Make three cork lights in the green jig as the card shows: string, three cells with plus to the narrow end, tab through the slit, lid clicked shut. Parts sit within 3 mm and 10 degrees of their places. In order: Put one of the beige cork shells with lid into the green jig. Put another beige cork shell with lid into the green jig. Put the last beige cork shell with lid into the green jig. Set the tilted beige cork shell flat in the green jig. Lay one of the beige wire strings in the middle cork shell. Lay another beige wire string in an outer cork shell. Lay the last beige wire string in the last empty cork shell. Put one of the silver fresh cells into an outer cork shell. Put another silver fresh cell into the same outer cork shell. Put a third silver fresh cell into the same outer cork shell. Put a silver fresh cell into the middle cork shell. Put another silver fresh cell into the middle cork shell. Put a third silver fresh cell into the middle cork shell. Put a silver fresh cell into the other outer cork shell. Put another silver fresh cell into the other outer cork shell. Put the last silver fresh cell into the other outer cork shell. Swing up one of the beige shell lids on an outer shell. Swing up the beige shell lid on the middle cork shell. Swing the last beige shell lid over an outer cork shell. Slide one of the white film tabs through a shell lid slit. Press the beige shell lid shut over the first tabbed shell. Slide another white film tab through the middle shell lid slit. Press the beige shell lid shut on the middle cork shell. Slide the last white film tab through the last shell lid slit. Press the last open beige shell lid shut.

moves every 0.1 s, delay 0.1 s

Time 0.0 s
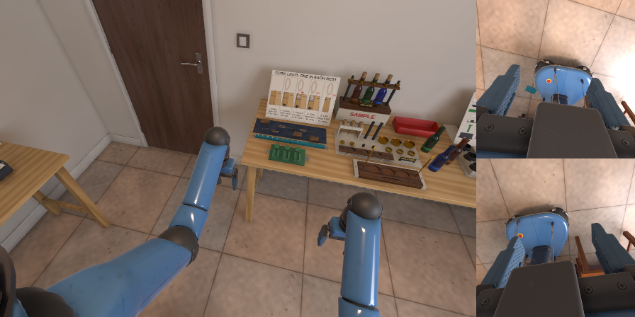C547 R579688330500600500598500482094e561655256 L484678383500600500598500482094e464638308

hold
R501497499502500500500 L499500497
R503493499504500499500 L497502493
R507486498508500498500 L494505485
R510478496514500498500 L490507477
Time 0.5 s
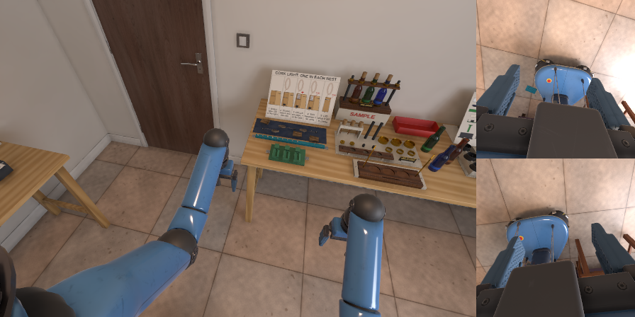C547 R581685329502600507598500482094e560655253 L483680379500600500598500482094e463641304

R514471494519500497500 L486509469
R517465494522500496500 L484511463
R519460494525500495500 L482512459
R520457493526500495500 L481514457
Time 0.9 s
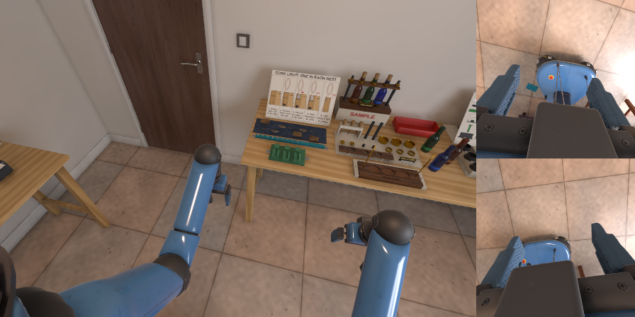C547 R588670327507592539598500482094e558657241 L476684364500600500598500482094e458650290

R520456493526500495500 L481514457
R520457494526500495500 L482514458
R518462494523500495500 L484512463
R515467495520501496500 L486510468
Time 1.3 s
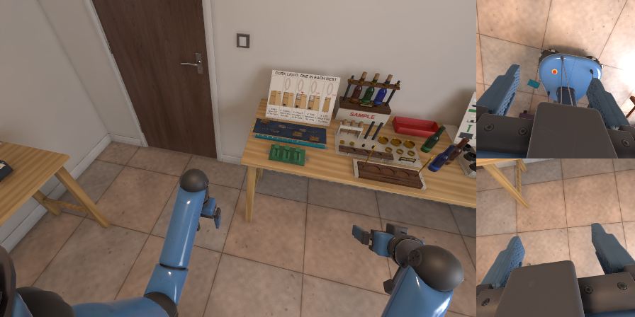C547 R596652324513571570598500482094e552658230 L468690347500600501598500482094e453656272

R511475497515501497500 L490508477
R508484498510500498500 L494506485
R504492499505500499500 L497503493
R502497500502500500500 L499501498
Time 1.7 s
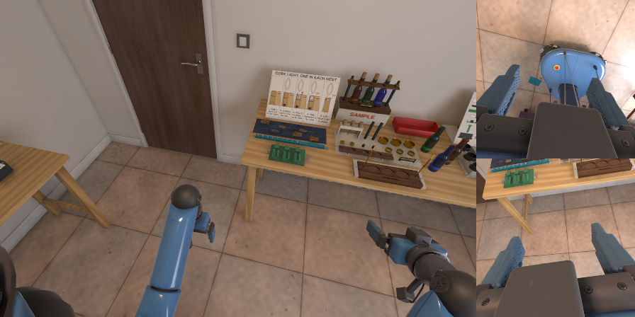C547 R600644323515558580598500482094e549657227 L465693339500600500598500482094e451657264

hold
hold
hold
hold
B502499500
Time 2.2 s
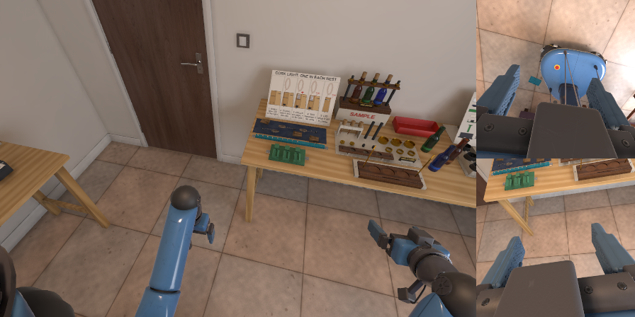C547 R600643323515557581598500482094e549657227 L465693339500600500598500482094e451657264

B505498500
B507498500
B509497499
L500500501 B511496499
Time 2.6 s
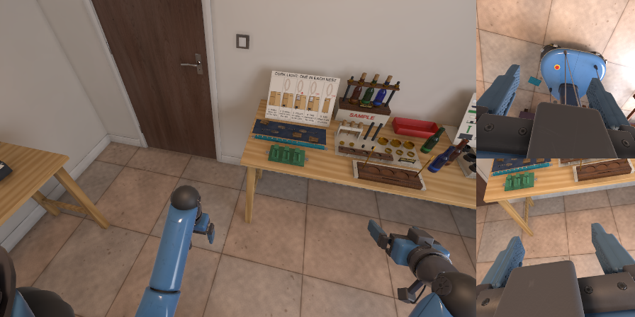C547 R600643323515557581598500482094e549657228 L465693339500600500598500482094e451657265

B513495499
B515495499
B518494499
B520494499
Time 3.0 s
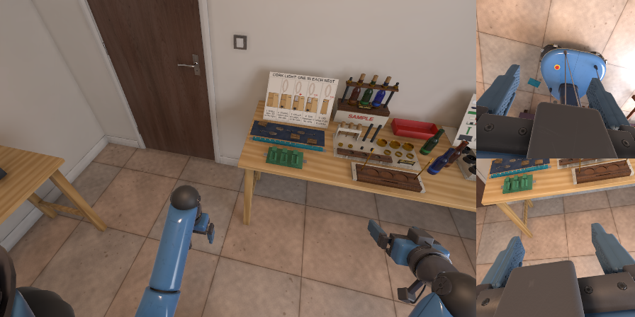C547 R600643323515557581598500482094e550657228 L465693339500600500598500482094e451657265

B521493499
B523492499
B525491499
B527491498
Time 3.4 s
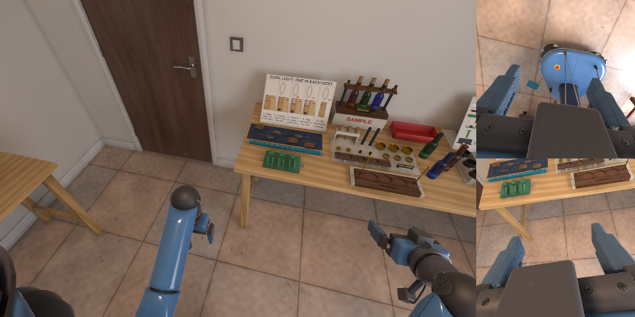C547 R600643323515557581598500482094e550657228 L465693339500600500598500482094e452657265

B528491498
B530490498
B531489499
B533489499
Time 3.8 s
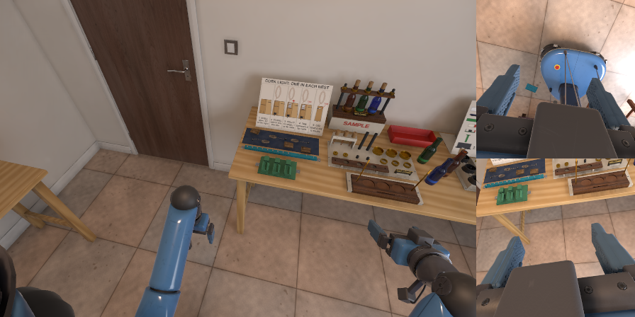C547 R600643323515557581598500482094e550657229 L465693339500600500598500482094e452657265

B535488498
B536488497
B537487498
B538487498
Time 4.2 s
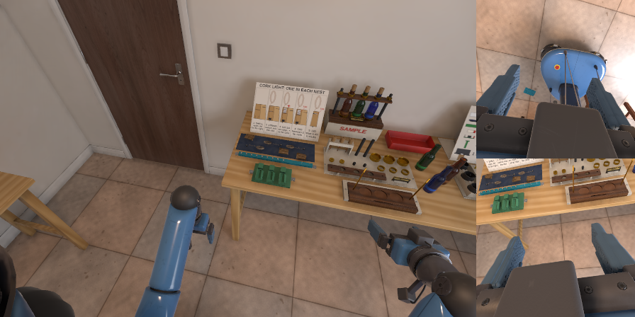C547 R600643323515557581598500482094e550657229 L465693339500600500598500482094e452657266

B539487498
B539487498
B540486498
B541486498
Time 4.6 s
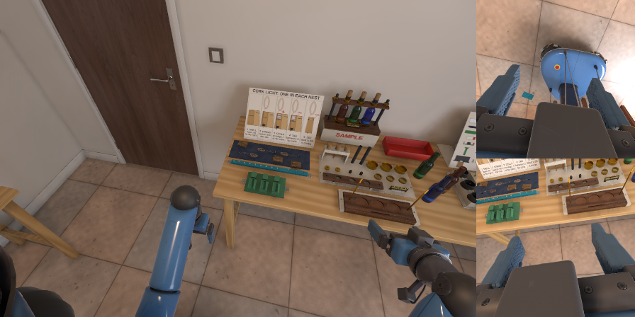C547 R600644323515557581598500482094e550657229 L465693339500600500598500482094e452657266

B541486497
B542485497
B542485498
B543486498
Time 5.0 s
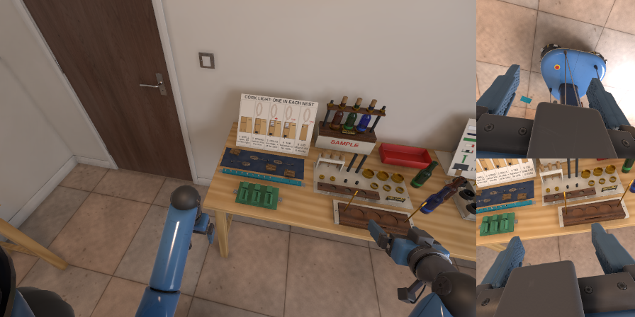C547 R600643323515557581598500482094e550657229 L465693339500600500598500482094e452657266

B542486498
B542485498
B542485498
B542486497
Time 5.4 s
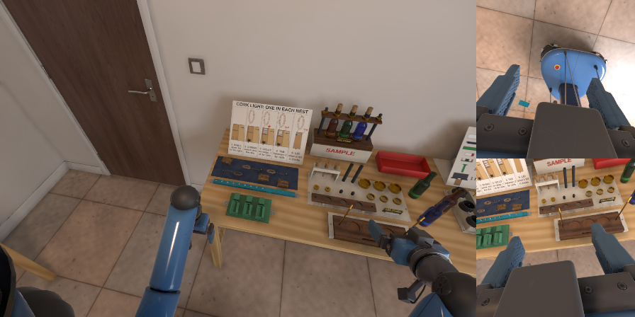C547 R600643323515557581598500482094e550657229 L465693339500600500598500482094e452657266

B542486497
B541486498
B540486498
B540486498
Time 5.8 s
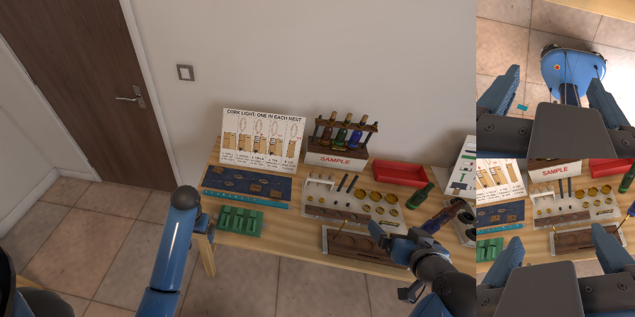C547 R600644323515557581598500482094e550657229 L465693339500600500598500482094e452657265

B539487498
B538487498
B537487498
B536488498
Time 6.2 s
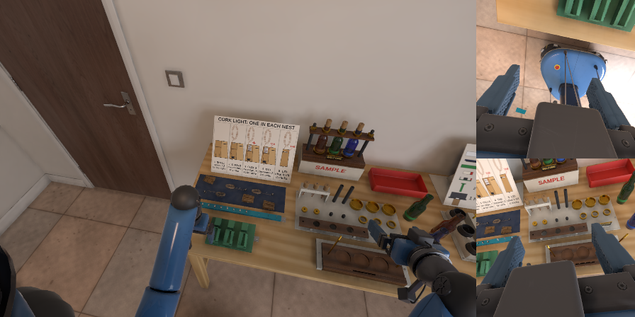C547 R600644323515557581598500482094e550657229 L465693339500600500598500482094e452657265

B534489498
B533489498
B532489498
B530489498
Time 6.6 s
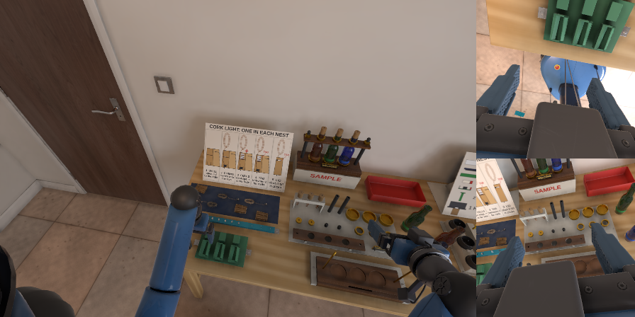C547 R600644323515557581598500482094e550657228 L465693339500600500598500482094e452657265

B528490498
B527491499
B526492499
B524492499
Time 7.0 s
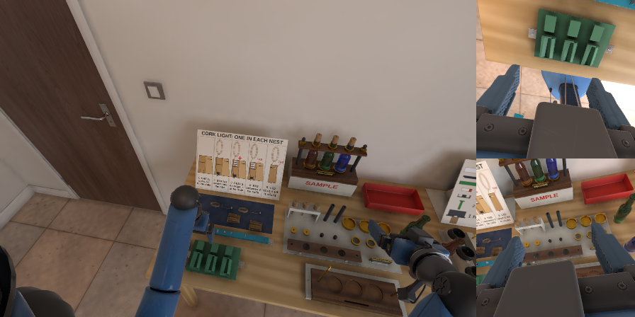C547 R600644323515557581598500482094e549657228 L464693339500600500598500482094e451657265

B521492498
B519493499
B517494499
B516495499
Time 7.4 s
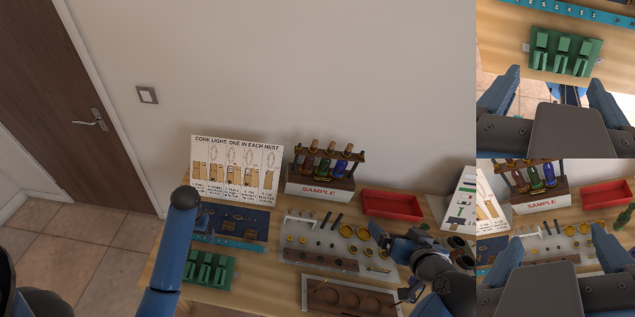C547 R600644322515557581598500482094e549657227 L465693339500600500598500482094e451657264

B514496499
B512496500
B509497500
B507498499
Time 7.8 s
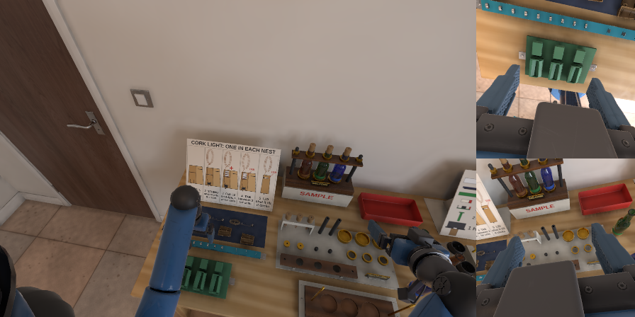C547 R600644322515557581598500482094e549657227 L465693339500600500598500482094e451657264

B505498499
hold
hold
hold
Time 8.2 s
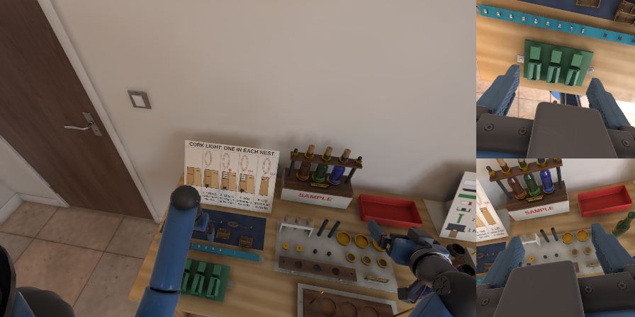C547 R600644323515557581598500482094e549657227 L465693339500600500598500482094e451657263

hold
hold
hold
hold
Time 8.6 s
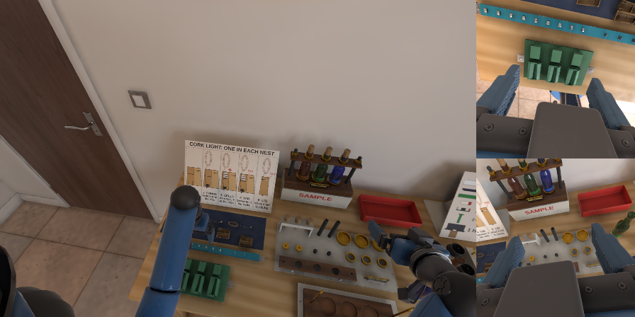C547 R600643323515557581598500482094e549657227 L465693339500600500598500482094e451657264

hold
hold
hold
hold
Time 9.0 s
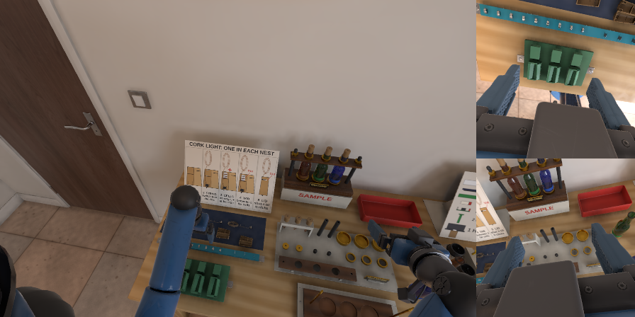C547 R600644323515557581598500482094e549657227 L465693339500600500598500482094e451657264

R500503500e500504500 L500503500e500504500
R500510500e500510500 L500510500e500510500
R500518500e499517499 L500518500e500517500
R500524500e498520498 L500524500e500520499
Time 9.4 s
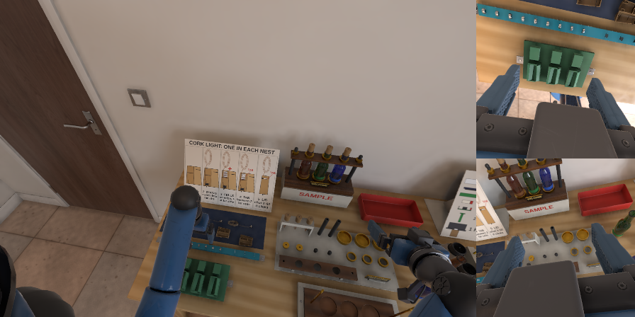C547 R600644323515557581598500482094e549657227 L465693339500600500598500482094e451657263

R500525500e498521498 L500525500e500521499
R500522500e499520499 L500522500e500521499
R500520500e500520500 L500519500e500520500
R500519500e500520500 L500519499e500520500
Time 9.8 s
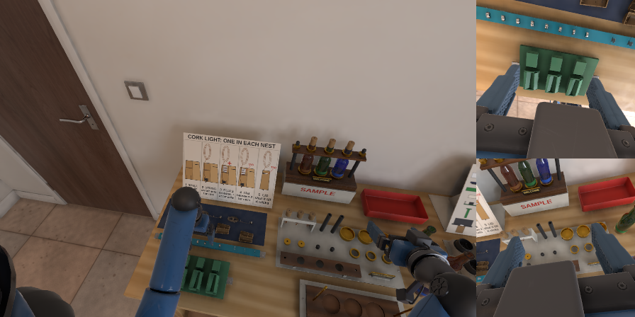C547 R600645323515557581598500482094e548657226 L465694339500600500598500482094e451657263

R500519500e500520500 L500519500e500520500
R500519500e500520500 L500519500e500520500
R500519500e500520500 L500519500e500520500
R500515499e502520502 L500515500e500520501
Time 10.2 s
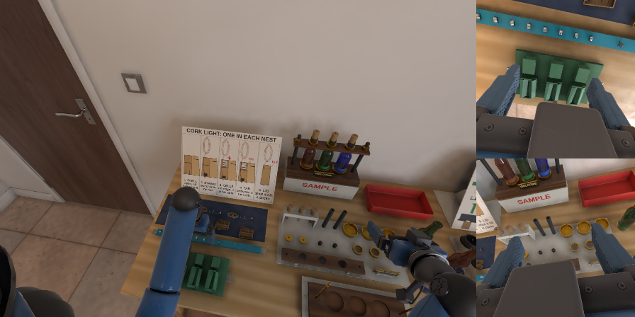C547 R600645323515557581598500482094e548657226 L465694339500600500598500482094e451657263

R500508499e503516504 L500508500e500515502
L500502500
hold
hold
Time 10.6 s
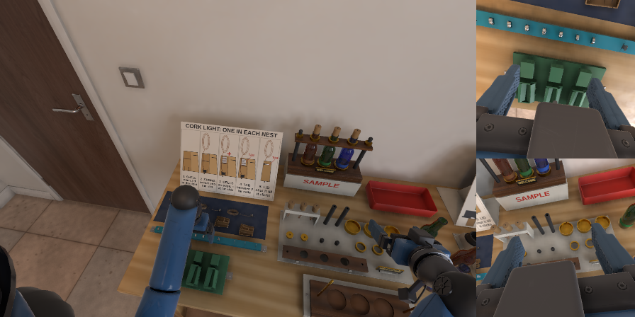C547 R600643322515557581598500482094e549657227 L465692339500600500598500482094e451657264

hold
L499501500500500500474
L497502504
L494503510500501500500
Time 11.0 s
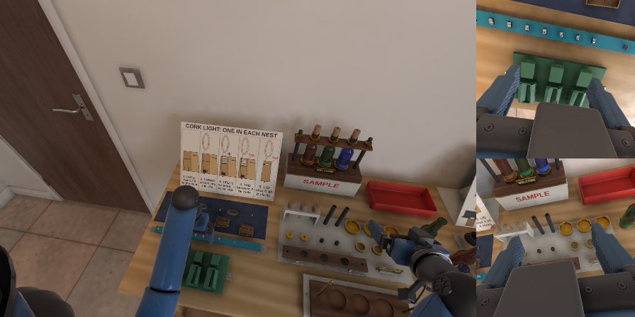C547 R600643323515557581598500482094e549657227 L464693340500600500598500482094e451657264

L489505519500503500500
L483509527500504499500
L478511534500505499500
L475512538500505499500
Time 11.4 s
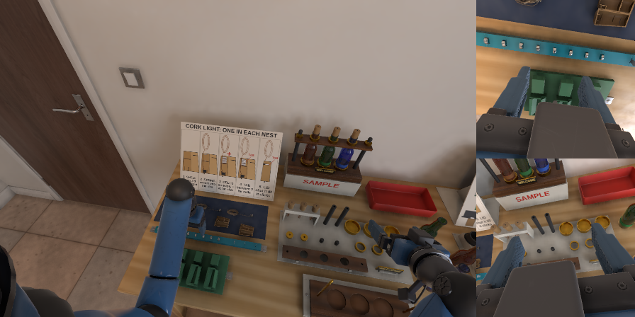C547 R600643323515557581598500482094e549657227 L457697351501600500597499476068e450656273

L475512540500506500500
L475512540500506500500
R500500500 L475512540501505499500
L474513540501505499500
